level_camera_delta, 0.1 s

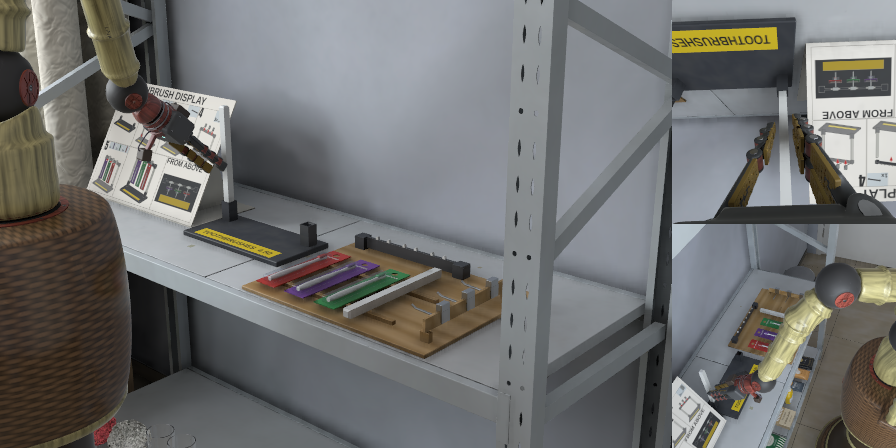R -277 553 2056, 51 67 54, -73 0 68, 27. Base. Camera 707, -1 32 95, 100 2 0

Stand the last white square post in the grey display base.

R478486462494493496500 B500500500
